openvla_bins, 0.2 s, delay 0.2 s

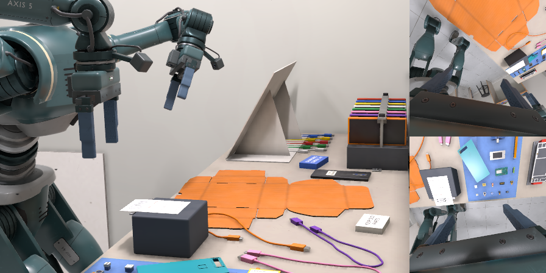R -172 10 1063, 3 98 19, -15 19 -97, 110. L -70 -90 1548, -26 93 -26, 32 -18 -93, 110. Base. Camera 432, -3 -98 -19

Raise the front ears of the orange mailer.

128 128 128 128 128 128 255 140 131 154 149 153 110 255 128 128 128
